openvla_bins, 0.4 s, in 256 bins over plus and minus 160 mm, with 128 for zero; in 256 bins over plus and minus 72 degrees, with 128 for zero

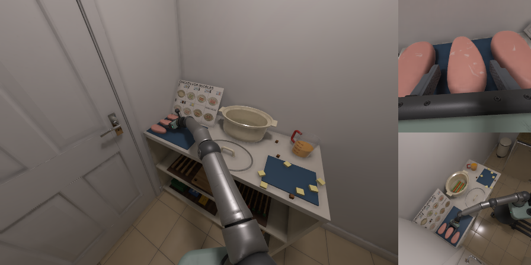R -232 -70 1030, -75 0 67, 57 -51 65, 82. Base. Head -5 38. Camera 614, 0 -79 -62

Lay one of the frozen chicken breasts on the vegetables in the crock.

124 130 133 128 128 128 191 128 128 128 128 128
